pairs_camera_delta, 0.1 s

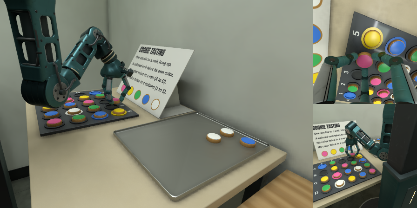R -174 -21 760, -5 94 32, -92 8 -39, 40, tips 0 -29 152, 24 14 152, -24 14 152. Base. Camera 296, 5 -94 -33

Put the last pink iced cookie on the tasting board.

position x=-14 y=+7 z=+17 rotation rx=+0.4 ry=-1.6 rz=-0.2 grip=-14 thumb thumb_x=+0 thumb_y=+7 thumb_z=-2 index index_x=-10 index_y=-6 index_z=-4 middle middle_x=+11 middle_y=-5 middle_z=-4 | base forward=+0 left=+0 turn_left=+0.0
